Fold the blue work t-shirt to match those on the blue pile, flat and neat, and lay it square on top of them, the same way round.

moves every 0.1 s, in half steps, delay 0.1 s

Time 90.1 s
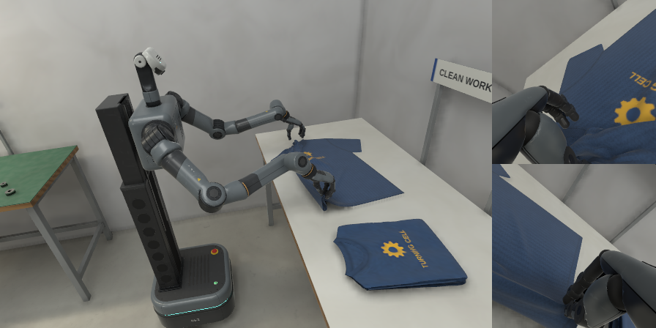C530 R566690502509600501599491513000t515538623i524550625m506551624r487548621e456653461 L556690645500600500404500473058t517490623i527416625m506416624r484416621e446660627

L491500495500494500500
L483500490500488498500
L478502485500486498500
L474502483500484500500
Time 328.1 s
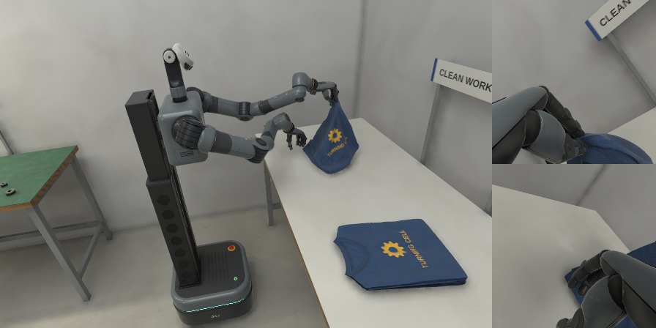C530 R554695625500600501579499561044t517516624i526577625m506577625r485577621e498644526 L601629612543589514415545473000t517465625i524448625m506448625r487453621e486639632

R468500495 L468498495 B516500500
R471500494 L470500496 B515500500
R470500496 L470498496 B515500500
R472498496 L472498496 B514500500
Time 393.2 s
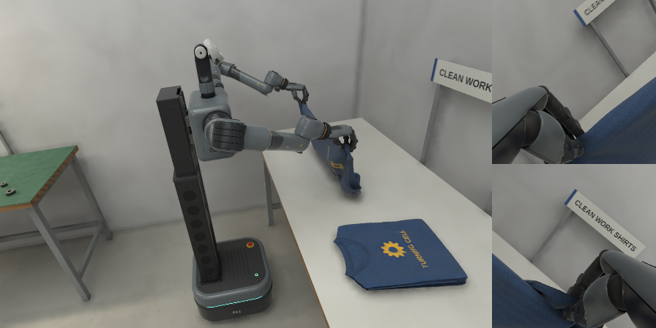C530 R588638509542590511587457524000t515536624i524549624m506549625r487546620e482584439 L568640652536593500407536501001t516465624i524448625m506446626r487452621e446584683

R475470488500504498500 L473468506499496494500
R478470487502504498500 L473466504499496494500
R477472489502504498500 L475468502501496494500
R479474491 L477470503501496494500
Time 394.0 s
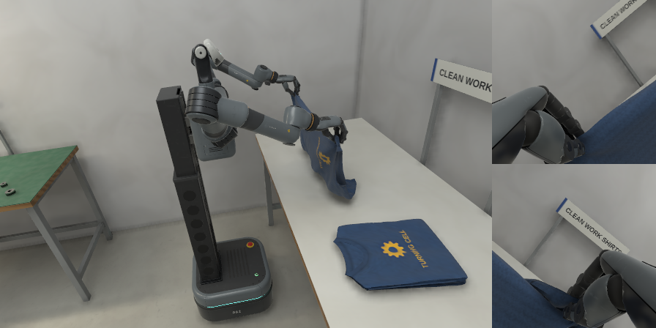C530 R578627506545589510587454519000t515536624i524549624m506549625r487546620e466564449 L558627654545589502411545496001t516464624i524448625m506446626r487452621e432570673

R485482494e473478520 L486482498501498496500
R490488497500502500500e483480520 L492488503
Re495492509 L495496503
hold
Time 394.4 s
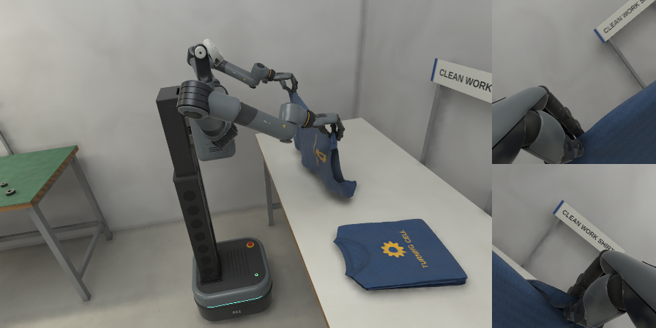C530 R575624505546588510587453518000t515536624i524549624m506549625r487546620e461560453 L555623653547588503412547495001t516464624i524448625m506446626r487452621e427569670

hold
hold
hold
hold
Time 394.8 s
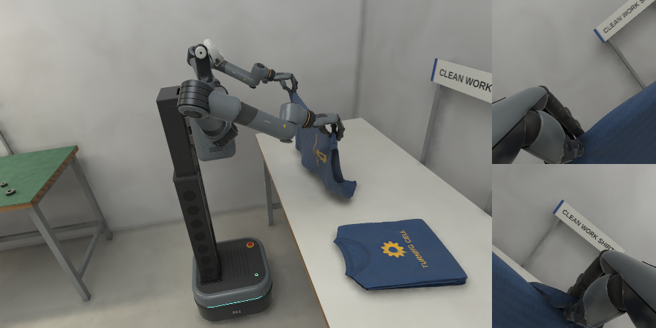C530 R575624505546588510587453518000t515536624i524549624m506549625r487546620e461560453 L555623653547588503412547495001t516464624i524448625m506446626r487452621e427569669

hold
hold
L502500502
R500500498
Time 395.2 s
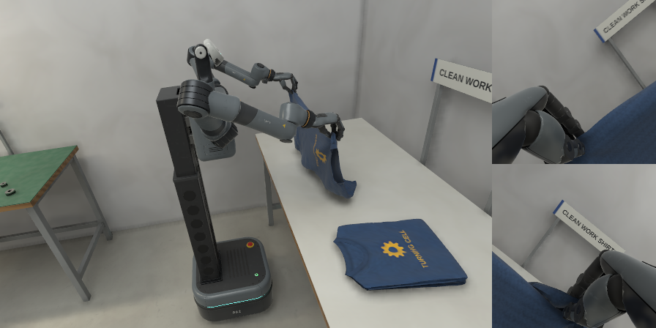C530 R575624505546588510587453518000t515536624i524549624m506549625r487546620e461560453 L555624653547588503412547495001t516464624i524448625m506446626r487452621e427569669

hold
hold
hold
hold
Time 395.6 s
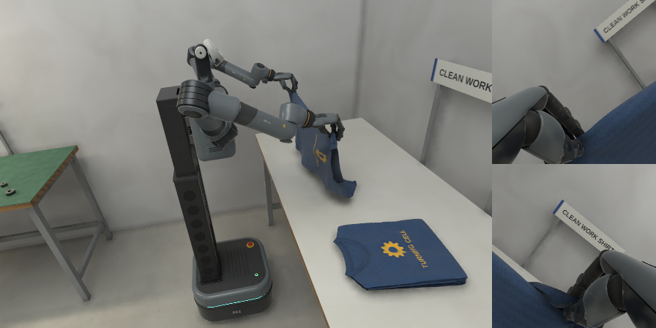C530 R575624505546588510587453518000t515536624i524549624m506549625r487546620e461560453 L555623653547588503412547495001t516464624i524448625m506446626r487452621e427569669

hold
hold
hold
hold
hold
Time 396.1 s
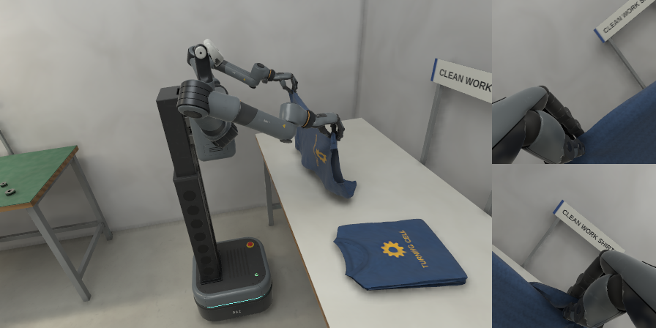C530 R575624505546588510587453518000t515536624i524549624m506549625r487546620e461560453 L555623653547588503412547495001t516464624i524448625m506446626r487452621e427569669

hold
R500498498 L500498502
R500492498e502492498 L500492502e500494502
R502482498e502482498 L500482502e501484504
R502472500e502472498 L502472502e502474502
R500464500e500466500 L502464502e502466502
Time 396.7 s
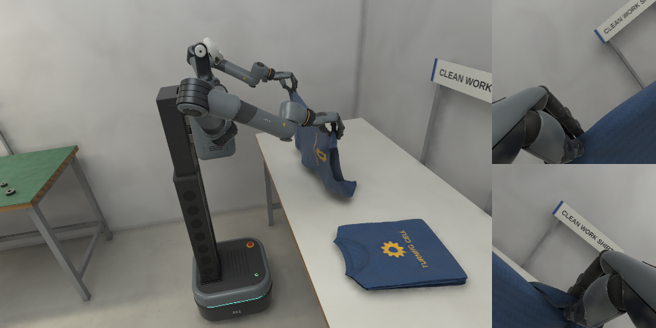C530 R575622505546588510587453518000t515536624i524549624m506549625r487546620e461558453 L555621653547588503412547495001t516464624i524448625m506446626r487452621e427567670

R500456498e498458502 L500458502e500458500
R500450498e497454504 L500450502e499452496
R500448498e497454506 L500448502e499452496
R500452500e497456504 L502452502e498456498
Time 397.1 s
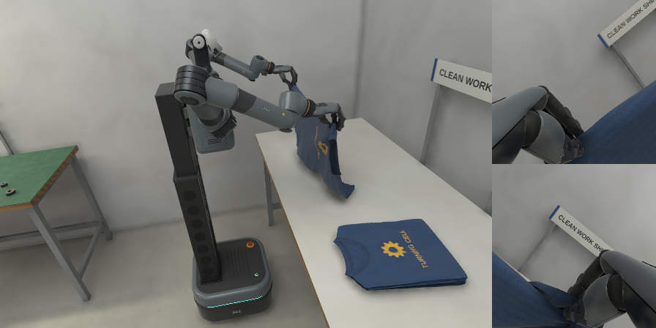C530 R575612505546589510587453518000t515536624i524549624m506549625r487546620e460549454 L555612653547588503412547495001t516464624i524448625m506446626r487452621e427558669

R502460500e502460500 L502460502e500460500
R502462498e502462498 L501462504e500462500
R502462498e502462498 L502462502e500462502
R500460498e500460498 L500460502e500460502
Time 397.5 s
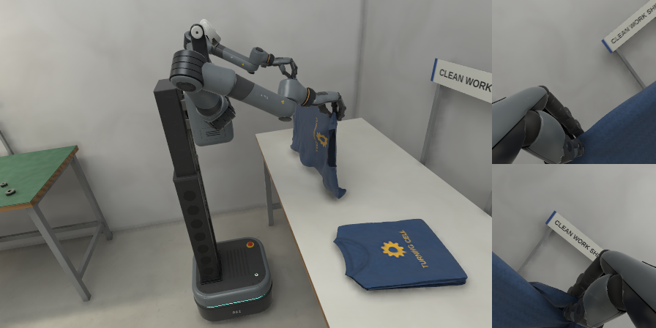C530 R575603505546589510587453518000t515536624i524549624m506549625r487546620e460540454 L555602653547588503412547495001t516464624i524448625m506446626r487452621e427548669

R500458498e500458500 L500458502e500458500
R500458498e502460498 L500460502e500460500
R500458498e500460498 L500460502e500460500
R502460500e502460498 L502460502e500462502
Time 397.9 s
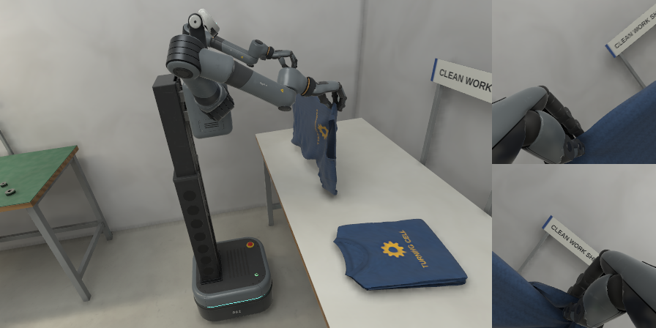C530 R575594505546588510587453518000t515536624i524549624m506549625r487546620e460531454 L555593653547588503412547495001t516464624i524448625m506446626r487452621e427539668

R502462500e502462498 L502462502e502464502
R502460498e500460500 L500460502e500462500
R500460498e500460500 L500460502e500460500
R500460498e500460498 L500460502e502460502
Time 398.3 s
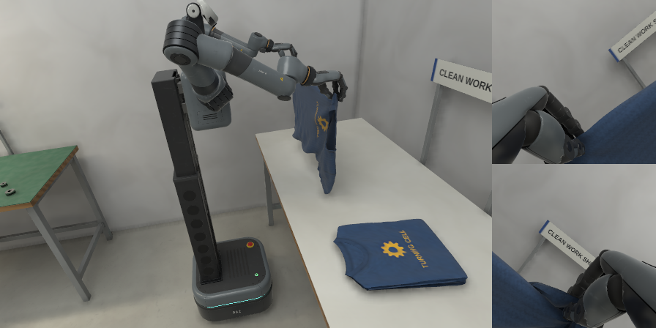C530 R575585505546589510587453518000t515536624i524549624m506549625r487546620e460522454 L555584653547588503412547495001t516464624i524448625m506446626r487452621e427531669

R500460498e502460498 L500460502e502460502
R502458498e500458500 L502458502e500458500
R502460498e500460500 L502460502e500460500
R500462498e502464498 L500464502e500464502
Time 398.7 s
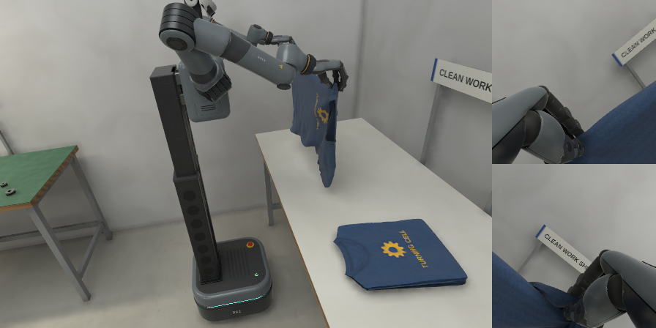C530 R575576505546588510587453518000t515536624i524549624m506549625r487546620e460513454 L555575653547588503412547495001t516464624i524448625m506446626r487452621e427521669

R500460498e500462498 L500460502e500462502
R500460500e502460498 L500460502e502460502
R500460500e502458498 L500460502e502460502
R502464498e505462497 L502464502e501462504
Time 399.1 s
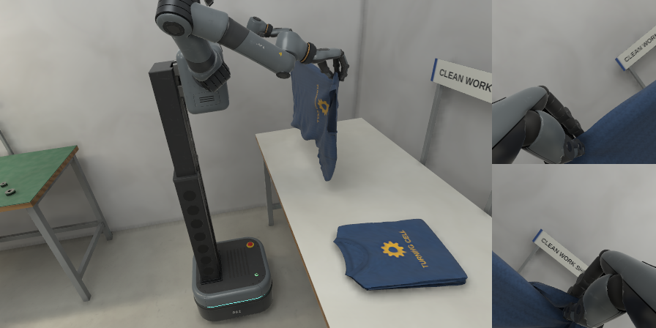C530 R575567505546588510587453518000t515536624i524549624m506549625r487546620e460504454 L555567653547588503412547495001t516464624i524448625m506446626r487452621e427513669

R502470498e507466493 L502470502e503468507
R502480498e505476495 L502480502e503478507
R500490500e502488498 L502490502e502488502
Re500498500 Le500498500
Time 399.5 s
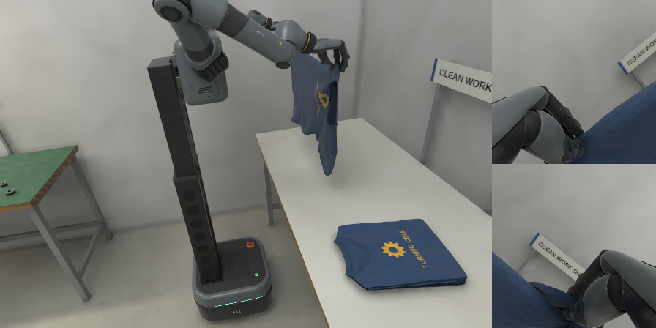C530 R575560505546588510587453518000t515536624i524549624m506549625r487546620e461497453 L555560653547588503412547495001t516464624i524448625m506446626r487452621e427506670

hold
R500498498 L500498502
hold
hold
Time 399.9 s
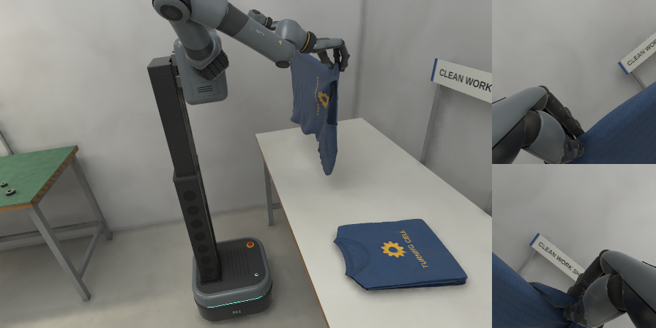C530 R575560505546588510587453518000t515536624i524549624m506549625r487546620e461497453 L555560653547588503412547495001t516464624i524448625m506446626r487452621e427505670

hold
hold
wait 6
B498500500
B491500500
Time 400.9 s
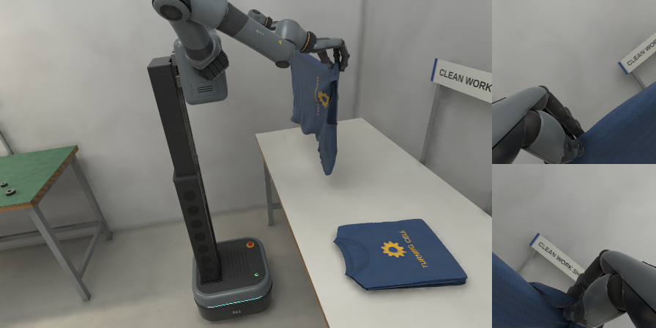C530 R575560505546588510587453518000t515536624i524549624m506549625r487546620e460497453 L555560653547588503412547495001t516464624i524448625m506446626r487452621e427505670

B479500500
B466500500
B455500500
B447500500
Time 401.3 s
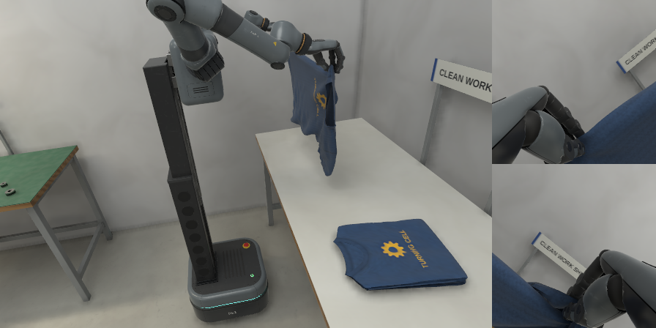C530 R569561504545589510587454518000t515536624i524549624m506549625r487546620e452497452 L549561652546589503411546495001t516464624i524448625m506446626r487452621e418505668

B441500500
B438500500
B437500500
B440500500
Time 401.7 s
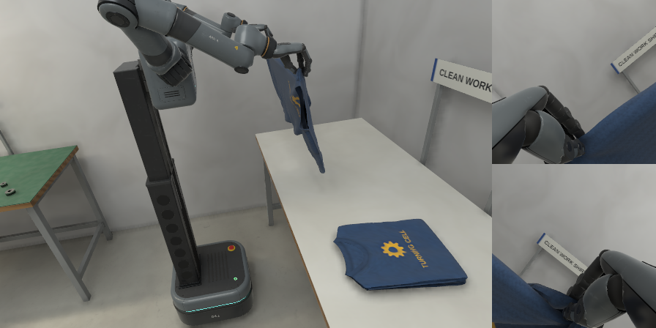C530 R541560500546588510587453518000t515536624i524549624m506549625r487546620e427497448 L521560648547588503412547495001t516464624i524448625m506446626r487452621e393505665

B445500500
B452500500
B461500500
B473500500
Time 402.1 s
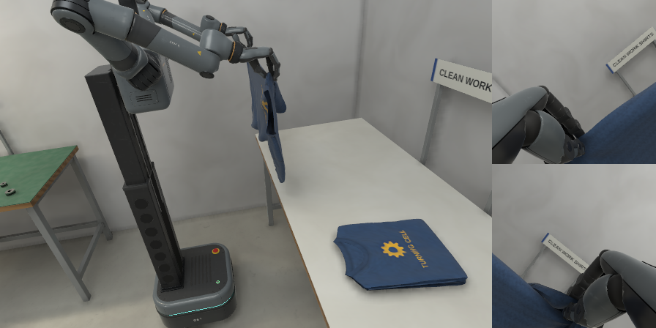C530 R516560497546588510587453518000t515536624i524549624m506549625r487546620e403497445 L497559645547588503412547495001t516464624i524448625m506446626r487452621e369505661

B486500500
hold
hold
hold
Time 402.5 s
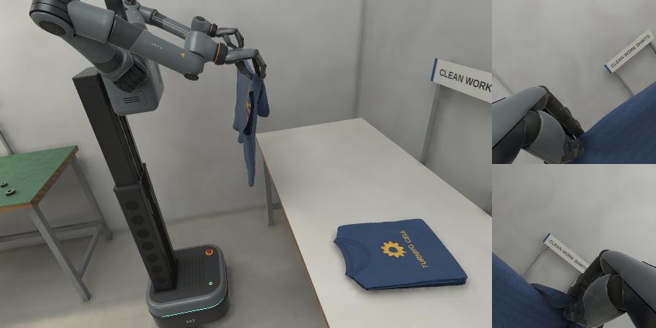C530 R508560496546588510586453518000t515536624i524549624m506549625r487546620e395497444 L489559644547588503412547495001t516464624i524448625m506446626r487452621e362505660

hold
hold
hold
hold
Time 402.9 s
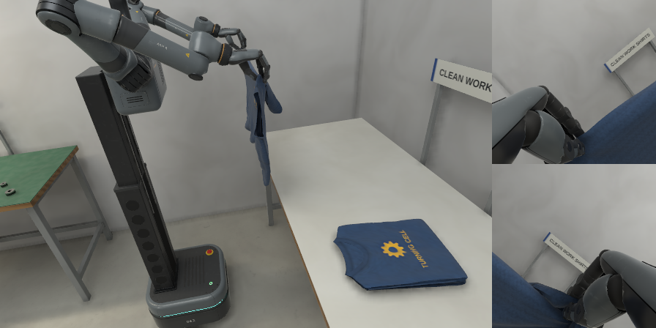C530 R510560496545589510587454518000t515536624i524549624m506549625r487546620e395497444 L491560644546589503412547495001t516464624i524448625m506446626r487452621e362505660

hold
hold
hold
R498500500 L498500500
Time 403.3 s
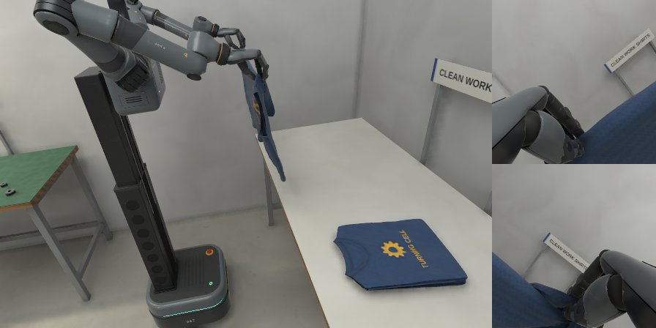C530 R510560496546589510587453518000t515536624i524549624m506549625r487546620e395497444 L490560644547588503412547495001t516464624i524448625m506446626r487452621e362505660

hold
hold
hold
hold
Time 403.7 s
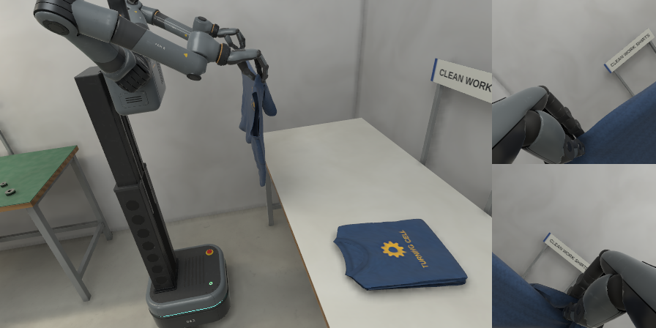C530 R509560496546588510587453518000t515536624i524549624m506549625r487546620e395497444 L490560644547588503412547495001t516464624i524448625m506446626r487452621e362505660

hold
hold
hold
hold
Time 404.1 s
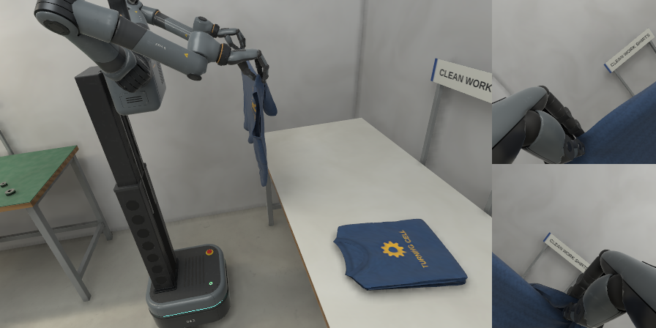C530 R510560496546589510587453518000t515536624i524549624m506549625r487546620e395497444 L490560644546589503412547495001t516464624i524448625m506446626r487452621e362505660

L500498502
hold
hold
hold
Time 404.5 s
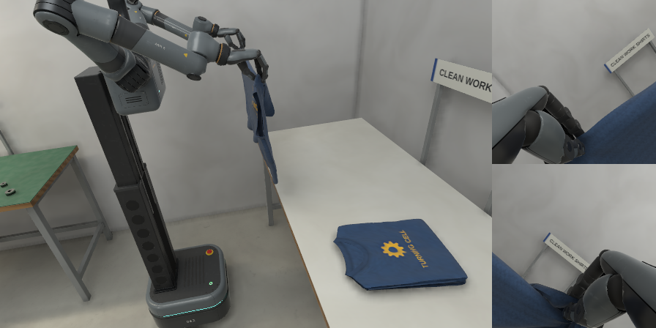C530 R509560496546588510587453518000t515536624i524549624m506549625r487546620e395497444 L490560644547588503412547495001t516464624i524448625m506446626r487452621e362505660

hold
hold
hold
hold
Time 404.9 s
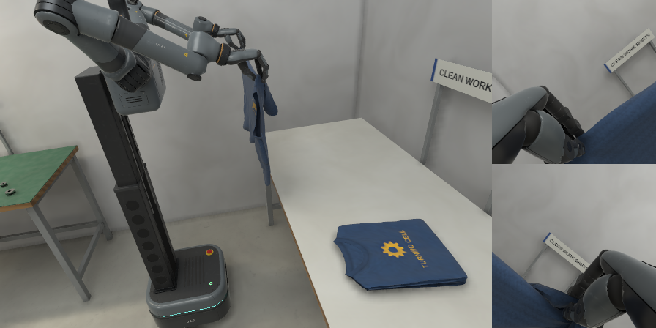C530 R509560496546589510587453518000t515536624i524549624m506549625r487546620e395497444 L490560644547588503412547495001t516464624i524448625m506446626r487452621e362505660

hold
hold
hold
hold
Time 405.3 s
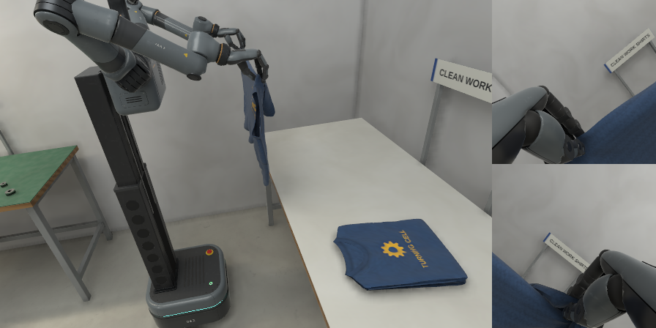C530 R509560496546588510587453518000t515536624i524549624m506549625r487546620e395497444 L490560644547588503412547495001t516464624i524448625m506446626r487452621e362505660

hold
hold
hold
hold
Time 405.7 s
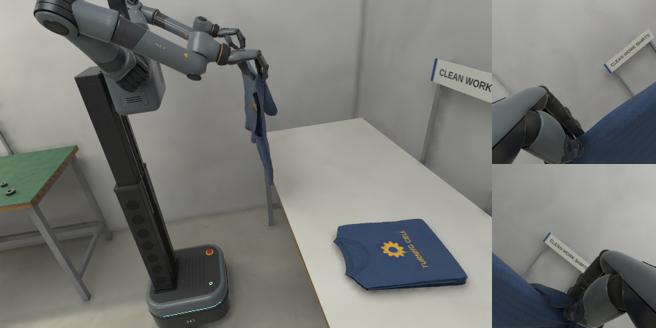C530 R509560496546588510587453518000t515536624i524549624m506549625r487546620e395497444 L490560644547588503412547495001t516464624i524448625m506446626r487452621e362505660

hold
hold
hold
hold
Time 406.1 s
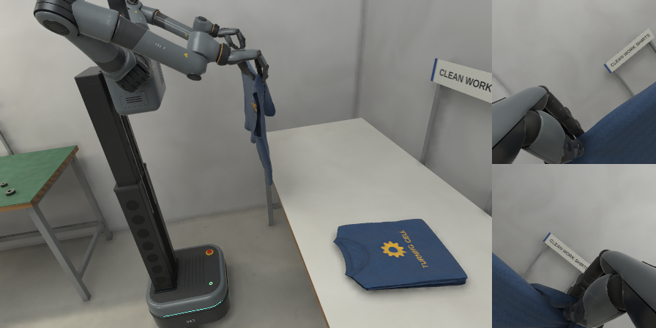C530 R509560496546588510587453518000t515536624i524549624m506549625r487546620e395497444 L490560644547588503412547495001t516464624i524448625m506446626r487452621e362505660

hold
hold
hold
hold
